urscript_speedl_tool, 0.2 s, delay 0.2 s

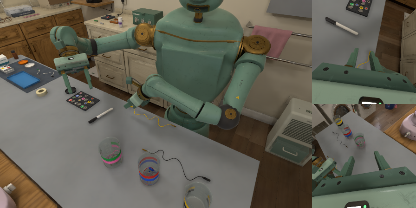R -276 375 529, 35 64 -69, -89 0 -45, 60. L -127 544 640, -61 72 33, 47 -1 88, 34. Camera 593, 0 65 76, 100 0 0

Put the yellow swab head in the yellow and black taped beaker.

speedl(in_tool([0.000, 0.000, 0.000, 0.00, 0.00, 0.00]), a=5) # right
rq_move(116) # right
speedl(in_tool([0.002, 0.023, 0.019, -0.03, 0.03, 0.04]), a=5) # left
rq_move(177) # left
